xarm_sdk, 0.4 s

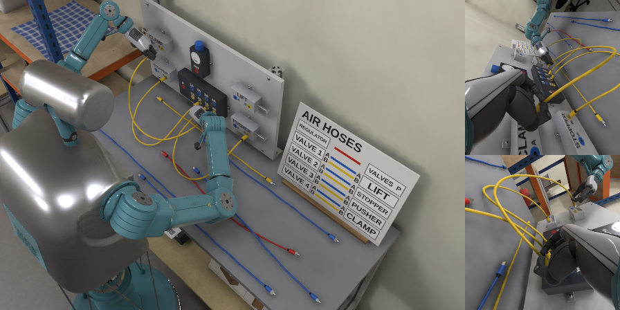R 575 70 107, 44 23 -87, 8 95 30, 0, tips 17 37 106, 19 54 109, 7 45 63. L 575 342 253, 36 0 -93, -8 100 -4, 0, tips 16 -35 106, 19 -50 108, 7 -45 63. Base. Camera -198 -833 1337, 46 44 -77, 70 -72 0
right.set_servo_cartesian([574.8, 70.0, 106.9, 161.0, 23.6, 167.2])
right.set_gripper_position(0)
right.move_thumb(17.2, 36.9, 106.4)
right.move_index(19.1, 53.8, 108.9)
right.move_middle(6.8, 45.1, 62.5)
left.set_servo_cartesian([574.5, 341.9, 252.8, -177.8, 21.0, -174.7])
left.set_gripper_position(0)
left.move_thumb(16.4, -34.8, 106.5)
left.move_index(19.3, -50.5, 108.2)
left.move_middle(6.6, -44.7, 62.7)
base.move(0.0, 0.0, 0.0)

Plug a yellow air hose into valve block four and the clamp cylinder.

right.set_servo_cartesian([574.7, 70.0, 107.0, 161.0, 23.6, 167.2])
right.move_thumb(18.2, 42.2, 104.2)
right.move_index(20.0, 48.4, 105.8)
right.move_middle(6.9, 44.5, 63.1)
left.set_servo_cartesian([574.5, 340.5, 253.8, -177.8, 21.0, -174.7])
left.move_thumb(17.7, -40.8, 103.5)
left.move_index(20.3, -44.3, 104.2)
